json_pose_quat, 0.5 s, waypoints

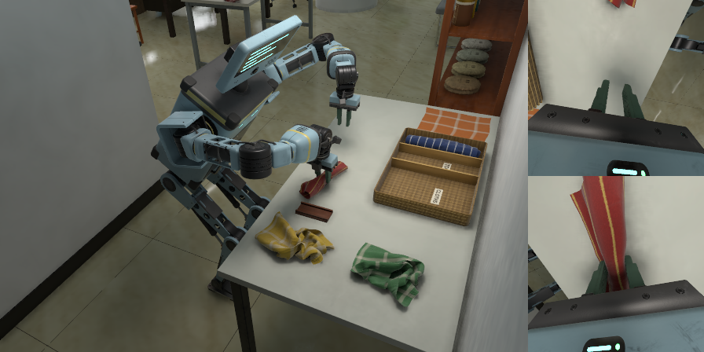R 492 -15 824, 3 17 -98, 98 -18 0, 31. L 477 242 923, 0 0 -100, -100 1 0, 25. Base. Camera 960 -1243 1825, -41 69 -60, 88 47 -7
{"right": {"position": [0.492, -0.015, 0.824], "rotation": [0.056, -0.764, -0.640, -0.066], "gripper": 0.031}, "left": {"position": [0.477, 0.242, 0.923], "rotation": [0.002, -0.705, 0.709, -0.002], "gripper": 0.025}, "base": [0.000, 0.000, 0.000]}

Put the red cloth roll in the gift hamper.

{"right": {"position": [0.497, -0.007, 0.864], "rotation": [0.056, -0.764, -0.639, -0.066], "gripper": 0.022}}
